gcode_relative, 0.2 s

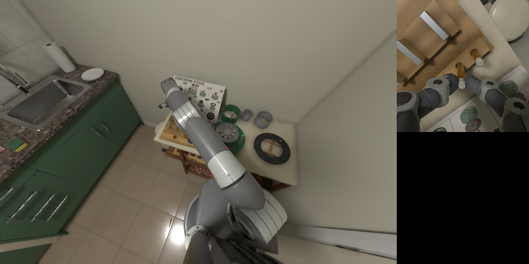R 638 514 901, 5 4 -100, 75 66 7, 6, tips 0 -17 175, 30 104 171, 0 12 177, -30 105 172. Base. Camera 8 174 1709, 52 12 -84, 23 -97 0

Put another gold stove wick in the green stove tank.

G91 G1 X-1.8 Y-3.2 Z26.8 A0.0 B0.0 C-0.2 S0.0
M100 (index) 0.0 -4.2 1.9
M100 (ring) 0.0 -3.3 1.0
